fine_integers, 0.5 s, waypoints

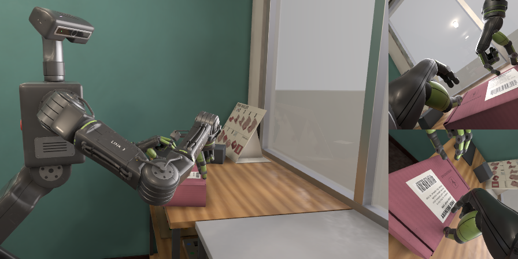R 487 -123 93, 15 -2 -99, 16 99 0, 21, tips 14 21 125, 15 72 125, 6 44 74, -10 40 66, -22 39 59. L 418 19 126, 83 -15 -54, -53 12 -84, 23, tips 14 -26 125, 24 -65 126, 7 -65 125, -10 -41 66, -21 -39 60. Base. Camera 51 -1146 444, 36 92 -17, 93 -36 2
48706,-12337,9314,2472,29817,-119,2121,1440,2138,12453,1479,7160,12502,609,4358,7412,-995,4001,6590,-2153,3934,5945,41803,1899,12595,-14663,17991,-9649,2338,1417,-2620,12453,2396,-6455,12565,667,-6463,12492,-968,-4059,6594,-2141,-3926,5977,0,0,0

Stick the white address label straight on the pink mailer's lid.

48703,-12404,9092,2469,29843,-132,1998,1541,2246,12457,1584,7143,12596,633,4355,7394,-1001,4039,6570,-2119,3954,5931,42897,5827,12849,-14673,18296,-9609,2106,1505,-2857,12449,2393,-6449,12566,665,-6469,12489,-972,-4083,6548,-2123,-3927,5980,-6,-12,-1
